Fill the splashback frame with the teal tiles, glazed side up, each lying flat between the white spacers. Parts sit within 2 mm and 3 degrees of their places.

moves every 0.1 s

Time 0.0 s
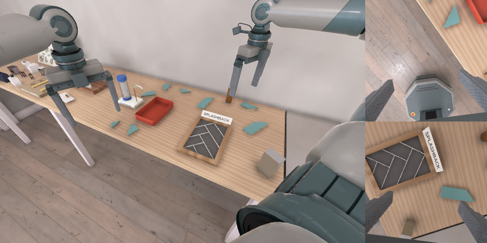C541 R560580394500600500582500557128e620513333 L426582354500600500582500557128e382527283 E465541

R500499498 L500499498
B501500497
B504501490
B508502481
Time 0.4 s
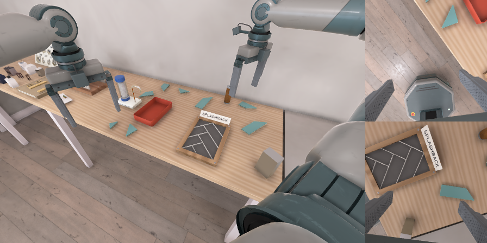C541 R560580394500600500582500557128e620513334 L426582354500600500582500557128e382527283 E465541

B513503471
B517503461
B521504452
B524504444
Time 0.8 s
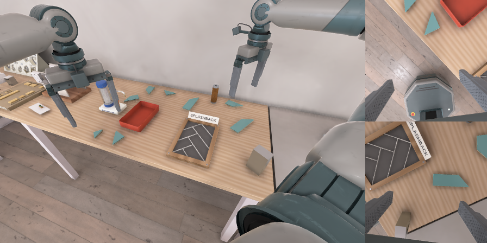C541 R560580394500600500582500557128e619513335 L426582354500600500582500557128e381528280 E465541

B527505437
B529505430
B532505425
B534505421
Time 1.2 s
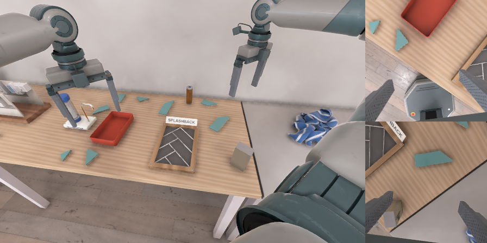C541 R560580394500600500582500557128e618513336 L426582354500600500582500557128e381528278 E465541

B535506419
B535506417
B535506417
B535505417
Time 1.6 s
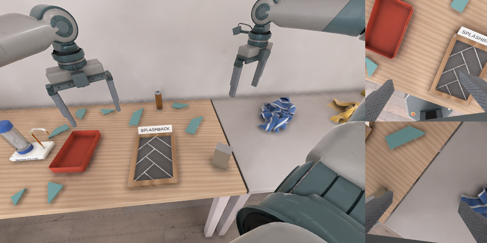C541 R560580394500600500582500557128e619514336 L427582354500600500582500557128e382527278 E465541

B534505419
B533505423
B531505428
B529505433
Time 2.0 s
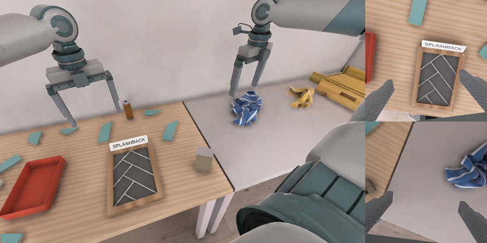C541 R560580394500600500582500557128e619514335 L427582354500600499582500557128e381527278 E465541

B526505439
B522504447
B518504456
B515503465
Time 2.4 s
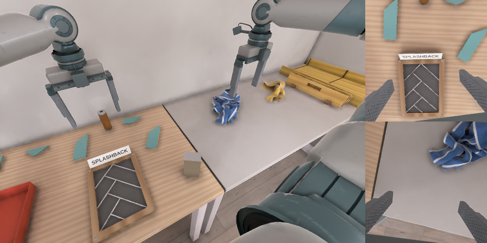C541 R560580394500600500582500557128e620514334 L426582354500600499582500557128e382527280 E465541

B511502474
B507501484
hold
hold
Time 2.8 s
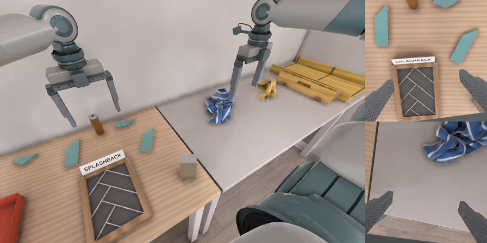C541 R560580394500600500582500557128e621514333 L426582354500600500582500557128e382527282 E465541

hold
hold
hold
hold
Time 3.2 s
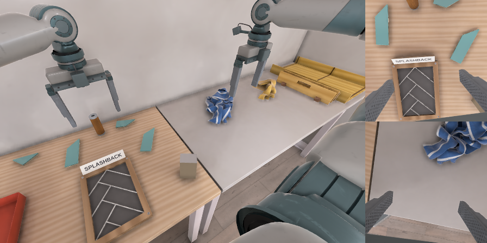C541 R560580394500600500582500557128e620513334 L426582354500600500582500557128e382527283 E465541

E509502
E532506
E564512
E598517
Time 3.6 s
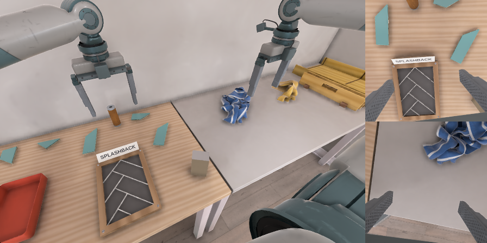C543 R584579383500600500590500544128e634513314 L446581364500600500590500544128e391527300 E474543

E625522
E640525
E642526
E629524
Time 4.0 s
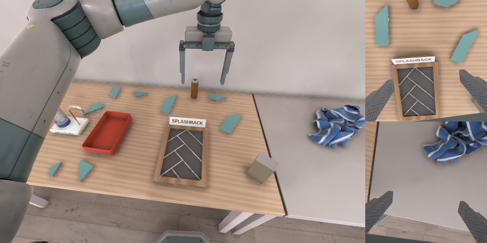C549 R652578314500600500599500488128e657511228 L526580372500600500599500489128e445525349 E507549

E604519
E568512
hold
hold
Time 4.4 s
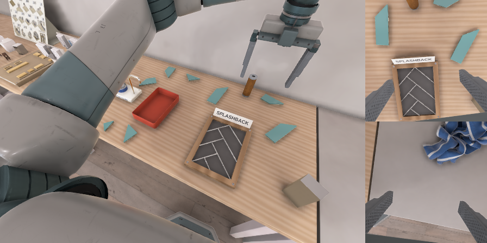C552 R669577266500600500592500460128e649510183 L565579359500600500592500460128e481524360 E523552

hold
hold
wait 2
L503500498500502500500
L508503497500505500489
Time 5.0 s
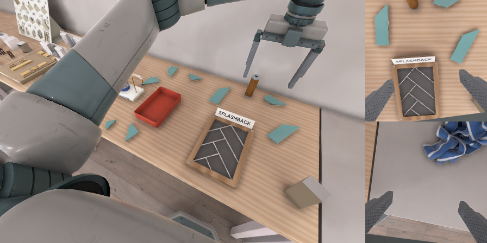C552 R669577264500600500591500459128e648510181 L566579358500600500591500459128e482524360 E524552

L519514494500510500500
L529526492500515500486
L535539490500517500500
L537546489500517499491
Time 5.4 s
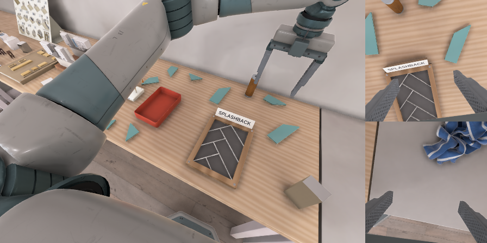C552 R669577264500600500591500459128e649510182 L574585357499600500585500448106e491529357 E524552

L536550489501515499500
L535551489501515499493e537529482
L534552490501514499500
L534552490500514499496
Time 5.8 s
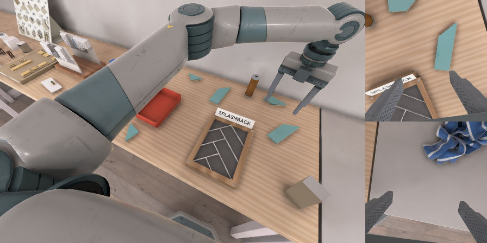C552 R669577264500600500591500459128e648510181 L588605353499600500572500431090e503540351 E524552

L534551490500514499500
L533550491501513499500
L528544492501512499500
L522537493501510499500
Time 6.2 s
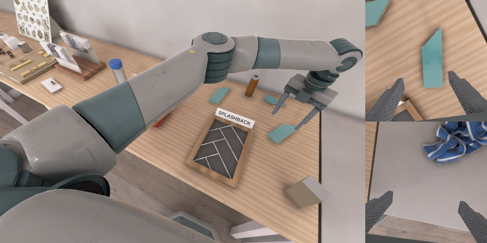C552 R669577264500600500591500459128e648510182 L600622349499600500560500420086e515551342 E524552

L514526495501508499500
L508517497501505499500
L503509499500503499500
hold
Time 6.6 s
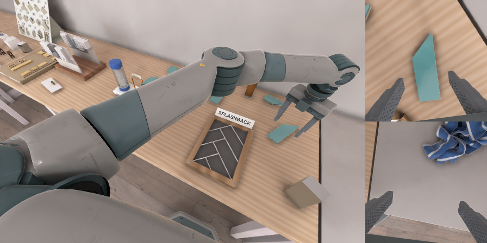C552 R669577265500600500591500459128e648510182 L604630348500600500554500416086e520556338 E524552

hold
hold
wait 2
L497498499
L497497498
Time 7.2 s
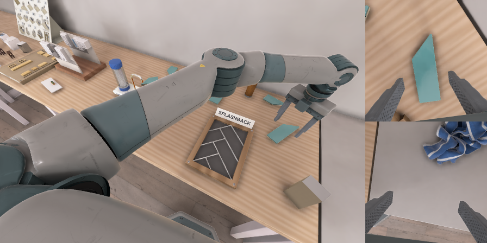C552 R669577264500600500591500459128e648510182 L605631348500600500554500416086e519556338 E524552

hold
hold
hold
L498504500500500500495
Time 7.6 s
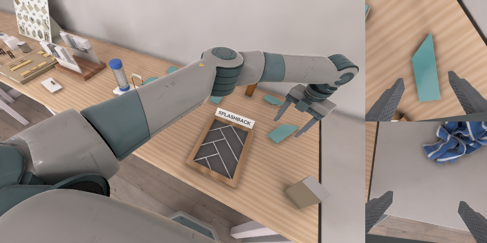C552 R669577264500600500591500459128e648510182 L604630348500600500554500416086e519556338 E524552

L498510500501500500489e505505495
L498516500e506508494
L499518499500500500494e505508493
L499517499500500500500e507511492
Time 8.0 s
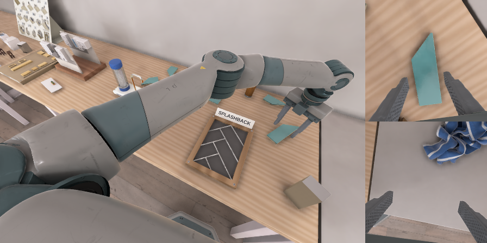C552 R669577265500600500591500459128e648510182 L604634348500600500554500416069e520558337 E524552

L499514499500500500495e504509493
L498509500
L498506500
hold
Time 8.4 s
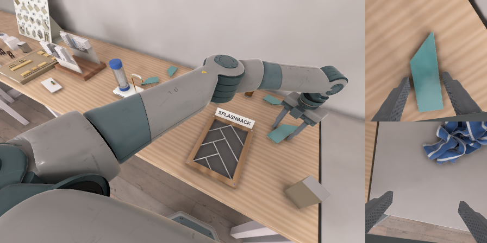C552 R669577265500600500591500459128e648510182 L604639349500600500554500416064e520560336 E524552

hold
hold
L498499499500500500460
L498499499500500500460
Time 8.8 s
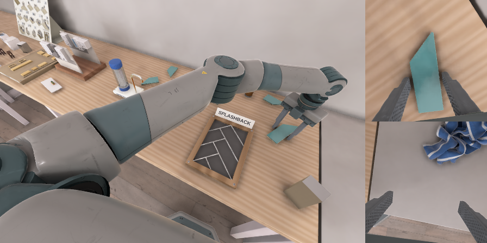C552 R669577265500600500591500459128e648510182 L604640349500600500554500416062e520560336 E524552

L498499499500500500460
L498499499500500500490
L498499499500500500490
L498499499500500500490
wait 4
L498492499500501500500
L495483498500503500500
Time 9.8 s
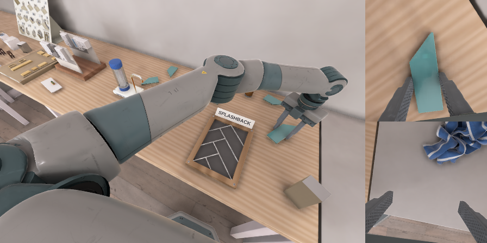C552 R669577265500600500591500459128e648510182 L604640348500600500553500415050e520560336 E524552

L487467495500510500500
L477457491500518500500
L465454486500528500500
L456460481499535500500e461475533
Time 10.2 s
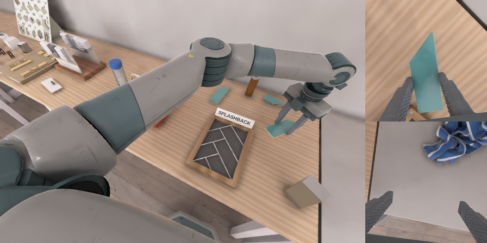C552 R669577264500600500591500459128e648510182 L596626345500600501532501405050e513553344 E524552

L450469479499539500500
L448477478499540501500
L448485478499541501500
L447490477499541501500
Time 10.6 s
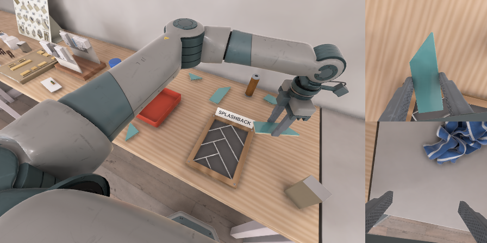C552 R669576264500600500591500459128e648510182 L579618338501600501484501401050e497547355 E524552

L446496477499541501500
L445500477500541501500
L445505477500541501500e465502516
L446509477500541501500e467503513
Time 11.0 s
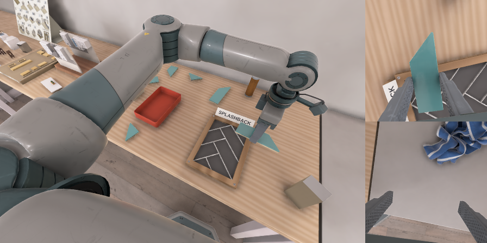C552 R669576264500600500591500459128e648510182 L561619330501600501439501420050e484547362 E524552

L446515477499541501500e468507511
L448521477499540501500
L455524481499536501500
L464525485499530501500
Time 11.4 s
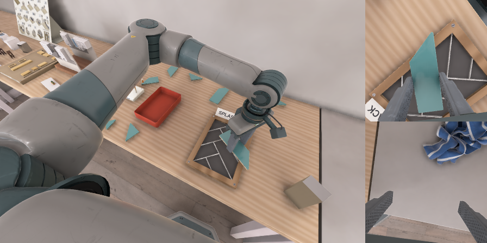C552 R669577264500600500591500459128e649510182 L545626323500600501410501456050e472551366 E524552

L476522490500521501500
L486517494500513500500
L494509497500507500500
hold
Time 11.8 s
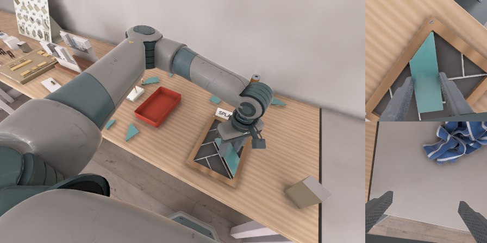C552 R669577264500600500591500459128e649510182 L540632321500600500404500471050e469555367 E524552

L499500499
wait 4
L499500500
hold
hold
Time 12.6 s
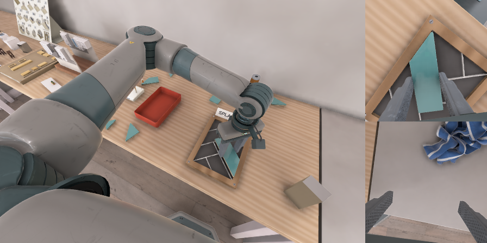C552 R669577264500600500591500459128e649510182 L540632321500600500404500471050e469555367 E524552

hold
L499502501
L499506501
L499509501
L499509501
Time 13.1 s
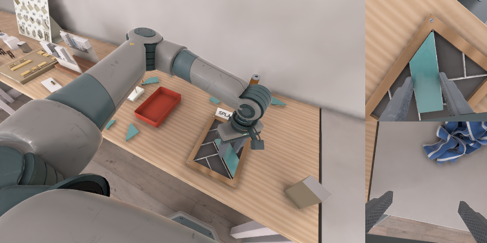C552 R669577264500600500591500459128e648510182 L540634322500600500404500471050e469557366 E524552

L500507500500499499500
L499505500
L499503499
hold
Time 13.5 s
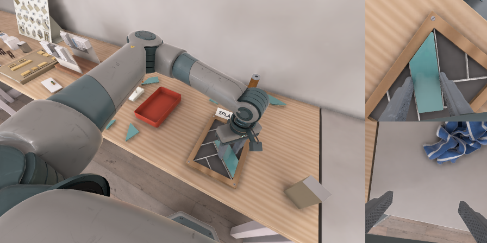C552 R669577264500600500591500459128e648510182 L540637322500600500404500471050e468558366 E524552

L499501500
L499500500
hold
hold
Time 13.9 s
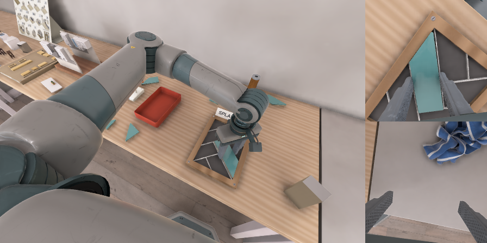C552 R669577264500600500591500459128e649510182 L540637322500600500404500471050e469559366 E524552

L498499500500500500510
L498499500500500500507
hold
L499499499
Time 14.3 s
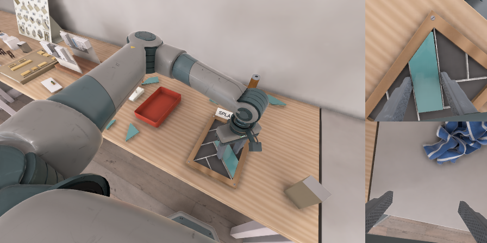C552 R669577264500600500591500459128e649510182 L540637322500600500404500471057e468559366 E524552

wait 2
L498493500
L494485501500497500500
L481474505500490500500
L467468509500482500504
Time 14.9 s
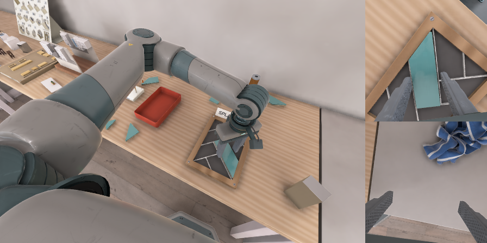C552 R669577264500600500591500459128e648510182 L539634322500600500405500469057e466556367 E524552

L452469513500474500500
L443475516500469500503e441484507
L438482518500466500500e434486504
L436486518500466500503
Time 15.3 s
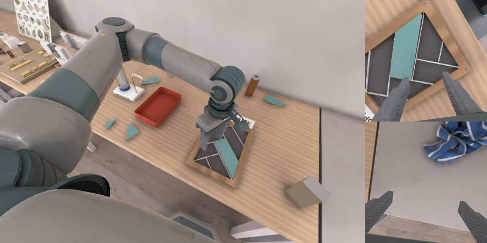C552 R669577264500600500591500459128e649510182 L523625327501600500419501441064e447550370 E524552

L436490518499466500500
L435492518499466501500
L435494519499466501500
L435496518500466501500
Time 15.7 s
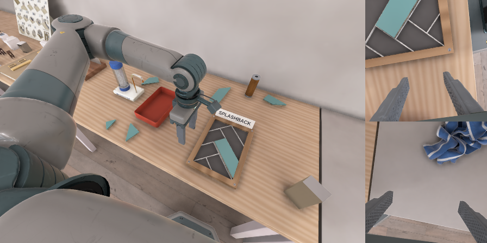C552 R670577264500600500591500459128e649510182 L499621335501600500455500411067e420549367 E524552

L435498518500467501500
L435499518500467501500
L434500519500467501500e426497464
L434501519500467500500
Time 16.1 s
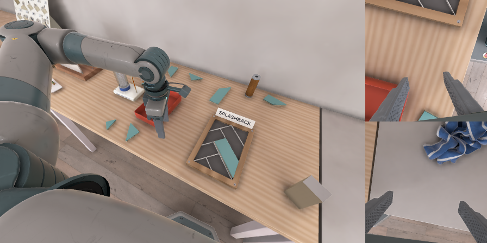C552 R670577264500600500591500459128e649510182 L477621341501600500494500400067e393549357 E524552

L435501519500467500500
L435502518500468500500
L435503518500468501500
L435505518500468501500
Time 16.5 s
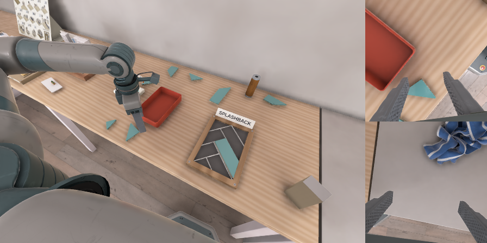C552 R670577264500600500591500459128e649510182 L457621347501600500528499404067e369549339 E524552

L436506519500468501500
L436507519500467501500
L436509518500467501500
L438511518501468501500
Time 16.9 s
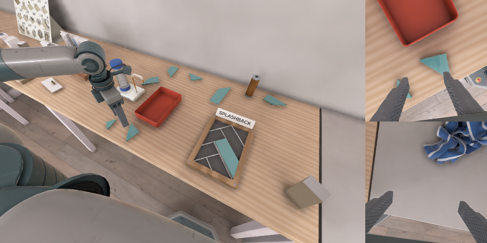C552 R670577265500600500591500459128e649510182 L432624355501600499567499426067e354549321 E524552

L446513515501470500500
L457515512501474500500
L472514508500480500500
L484512504500487501500
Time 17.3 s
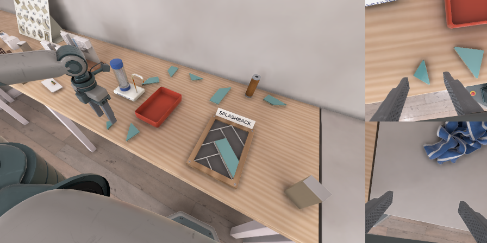C552 R670577265500600500591500459128e650510182 L417629360501600500586499449067e348549310 E524552

hold
L498503500
hold
hold
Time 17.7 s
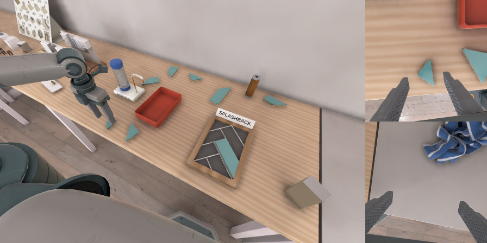C552 R670577265500600500591500459128e649510182 L414631360500600500590500456067e348549309 E524552

hold
hold
hold
L500499499
L501499499
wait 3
